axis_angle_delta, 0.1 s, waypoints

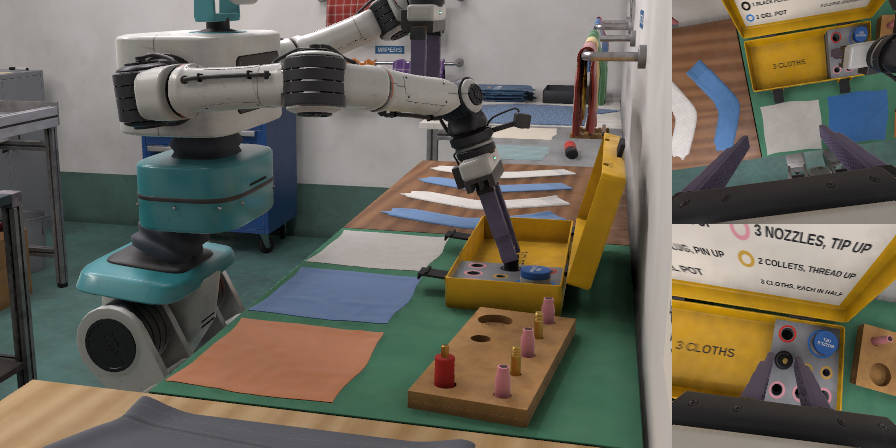R 598 -67 868, 34 0 -94, 1 -100 0, 38. L 413 155 1092, 0 0 -100, 0 -100 0, 128. Base. Camera 740 -1544 1265, -28 93 -23, 96 28 -1

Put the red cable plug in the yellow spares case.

right position: -0.7 -1.2 3.0; rotation: -0.42 0.60 -0.69 0.7
left position: 0.0 0.0 0.1
base: 0.0 0.0 0.0
